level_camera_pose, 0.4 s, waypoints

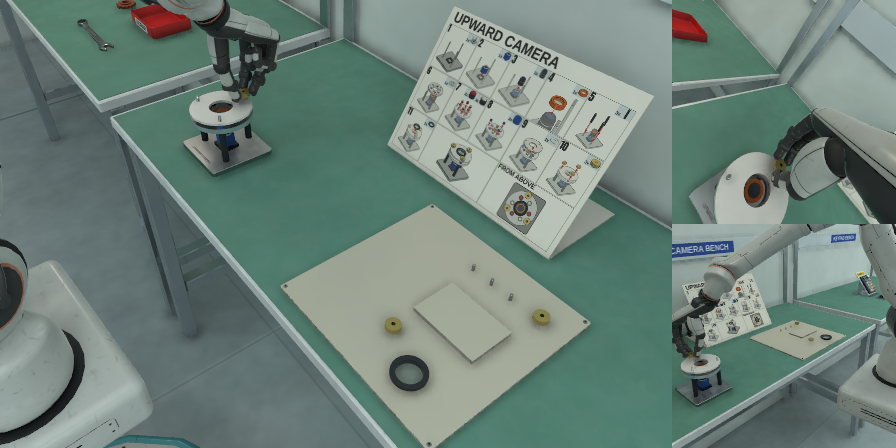R -189 597 1048, -1 100 -1, 52 1 85, 16, tips 21 47 176, 33 84 178, 8 85 178, -14 60 80, -31 60 73. Camera 720, 0 68 73, 100 0 0
R453649512499600499552501585016t500500500i500500500m500500500r500500500l500500500

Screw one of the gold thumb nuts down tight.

R453649512500600499585501552001t501511497i499496498m500494497l501500500
